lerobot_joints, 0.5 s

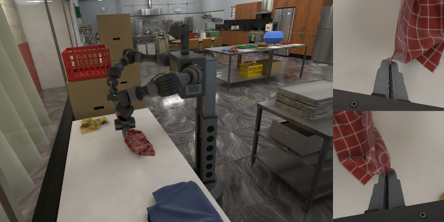R joints 101 16 -118 84 -43 20 66, 591 -59 997, 1 38 -92, 99 14 7, 3. L joints 105 57 -121 100 -52 16 -128, 531 358 996, 11 -36 -93, -99 -14 -6, 2. Torso joints 803. Base. Camera 475 1471 1604, -16 -90 -40, -98 20 -5
{"right_j1.pos": 101.1, "right_j2.pos": 16.0, "right_j3.pos": -118.3, "right_j4.pos": 84.4, "right_j5.pos": -43.4, "right_j6.pos": 19.6, "right_j7.pos": 65.8, "right_grip.pos": 3, "left_j1.pos": 105.3, "left_j2.pos": 56.9, "left_j3.pos": -120.5, "left_j4.pos": 99.8, "left_j5.pos": -51.8, "left_j6.pos": 16.3, "left_j7.pos": -127.7, "left_grip.pos": 2, "t1.pos": 803.2, "forward.pos": 0.0, "left.pos": 0.0, "turn_left.pos": 0.0}

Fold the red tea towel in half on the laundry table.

{"right_j1.pos": 94.4, "right_j2.pos": 9.9, "right_j3.pos": -121.1, "right_j4.pos": 67.0, "right_j5.pos": -39.8, "right_j6.pos": 22.9, "right_j7.pos": 58.2, "right_grip.pos": 5, "left_j1.pos": 98.2, "left_j2.pos": 50.4, "left_j3.pos": -122.5, "left_j4.pos": 86.2, "left_j5.pos": -43.7, "left_j6.pos": 17.5, "left_j7.pos": -132.8, "left_grip.pos": 5, "t1.pos": 803.5, "forward.pos": 0.0, "left.pos": 0.0, "turn_left.pos": 0.0}
